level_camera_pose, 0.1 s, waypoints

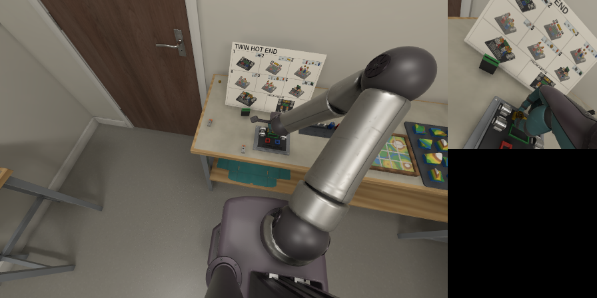R 226 751 511, 2 100 5, 25 -5 97, 4, tips 14 32 125, 16 60 127, 7 44 74, -9 41 66, -21 40 60. Base. Camera 791, 0 88 47, 100 0 0
R557688378502600505525495597004t500500500i500500500m500500500r500500500l500500500 B500500500

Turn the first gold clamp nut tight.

R557688378502600505525495597001t502502500i500498500m500500499r500500499l499500499
